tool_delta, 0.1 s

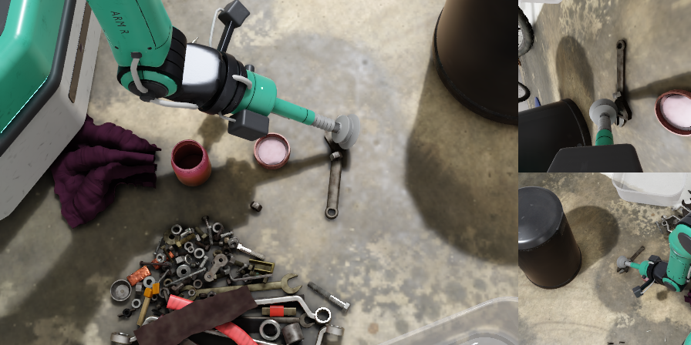R 65 864 352, 78 62 -6, -62 78 5, 40. Camera 895, -5 94 33, 100 5 0

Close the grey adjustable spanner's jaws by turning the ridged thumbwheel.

R496507519500500500500
